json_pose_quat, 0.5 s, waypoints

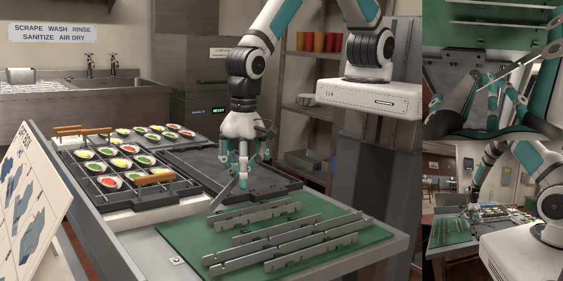R 620 58 60, 0 1 -100, 54 -84 -1, 1, tips 0 -4 144, 111 -36 129, 6 9 145, -6 9 144, -111 -36 130. Base. Camera 1217 712 377, -59 -76 -26, -80 60 3
{"arm": {"position": [0.620, 0.058, 0.060], "rotation": [0.007, -0.960, -0.281, -0.001], "gripper": 0.001, "thumb": [0.000, -0.004, 0.144], "index": [0.111, -0.036, 0.129], "middle": [0.006, 0.009, 0.145], "ring": [-0.006, 0.009, 0.144], "little": [-0.111, -0.036, 0.130]}, "base": [0.000, 0.000, 0.000]}

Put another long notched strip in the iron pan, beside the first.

{"arm": {"position": [0.572, -0.094, 0.058], "rotation": [-0.001, -0.800, -0.600, 0.001], "gripper": 0.000, "thumb": [0.000, 0.018, 0.125], "index": [0.112, -0.037, 0.129], "middle": [-0.002, -0.002, 0.137], "ring": [0.002, -0.002, 0.136], "little": [-0.112, -0.036, 0.129]}}
